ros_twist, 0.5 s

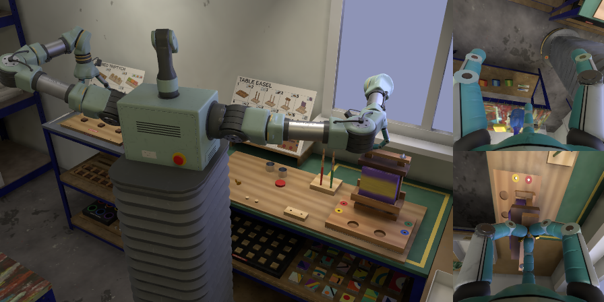R 355 -620 314, 0 0 -100, 79 -61 0, 11, tips 0 -11 132, 11 4 133, -15 8 133. L 243 459 441, 0 0 -100, 48 -88 0, 142, tips 0 82 147, 71 -41 147, -71 -41 147. Base. Camera -1136 -600 1131, 81 29 -50, 32 -95 -3

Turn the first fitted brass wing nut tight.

right_twist: {linear: {x: 0.000, y: -0.001, z: 0.003}, angular: {x: 0.00, y: 0.00, z: 0.85}}
right_gripper: {position: 0.041}
right_thumb: {thumb_x: 0.000, thumb_y: -0.033, thumb_z: 0.001}
right_index: {index_x: 0.029, index_y: 0.021, index_z: -0.001}
right_middle: {middle_x: -0.023, middle_y: 0.011, middle_z: -0.001}
left_twist: {linear: {x: 0.000, y: 0.000, z: 0.000}, angular: {x: 0.00, y: 0.00, z: 0.00}}
left_gripper: {position: 0.142}
left_thumb: {thumb_x: 0.000, thumb_y: 0.000, thumb_z: 0.000}
left_index: {index_x: 0.000, index_y: 0.000, index_z: 0.000}
left_middle: {middle_x: 0.000, middle_y: 0.000, middle_z: 0.000}
cmd_vel: {linear: {x: 0.000, y: 0.000}, angular: {z: 0.000}}
